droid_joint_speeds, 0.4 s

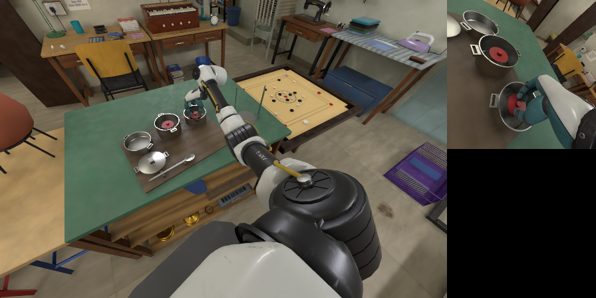R joints 49 27 62 45 -83 -43, 618 -405 59, 0 -1 -100, 84 54 0, 23, tips 14 28 124, 22 65 125, 5 66 125, -10 43 56, -22 42 50. Torso joints 333. Base. Camera 70 -58 586, 43 -44 -79, -69 -73 3

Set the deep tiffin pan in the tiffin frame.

[0.04, 0.02, 0.09, 0.00, -0.10, 0.07, 0.76, 0.000, 0.000, 0.000, -0.002, 0.000, 0.002, -0.004, 0.000, 0.000, 0.000, 0.000, 0.000, 0.000, 0.000, 0.000, 0.000, 0.000, 0.000, 0.000]
